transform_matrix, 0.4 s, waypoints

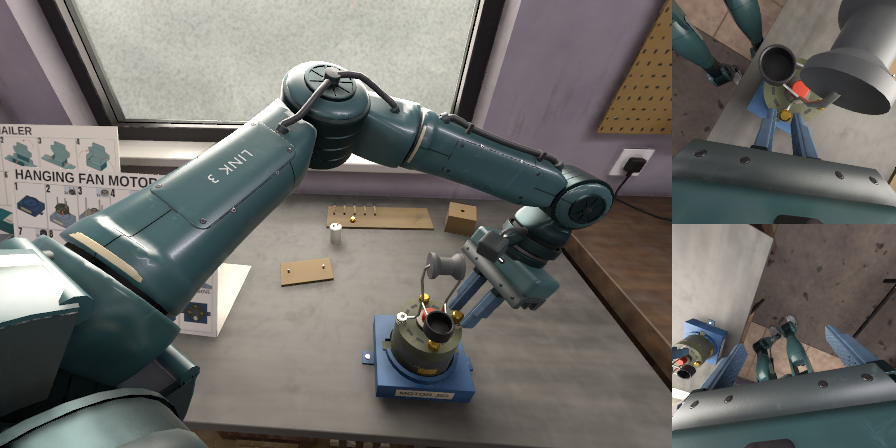R 351 -262 284, 1 0 -100, -37 -93 0, 110. L 437 40 146, -30 27 -92, 66 75 0, 21. Base. Camera 101 47 526, 66 44 -61, 55 -83 0
right matrix: 0.927 -0.374 0.006 0.351 -0.374 -0.927 0.000 -0.262 0.006 -0.003 -1.000 0.284; gripper: 0.110
left matrix: -0.685 0.665 -0.297 0.437 0.609 0.747 0.265 0.040 0.399 0.001 -0.917 0.146; gripper: 0.021
base: 0.000 0.000 0.000

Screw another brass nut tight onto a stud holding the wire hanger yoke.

right matrix: 0.927 -0.374 0.006 0.351 -0.374 -0.927 0.000 -0.261 0.006 -0.002 -1.000 0.284
left matrix: -0.918 0.011 -0.397 0.439 0.010 1.000 0.005 0.044 0.397 0.001 -0.918 0.147
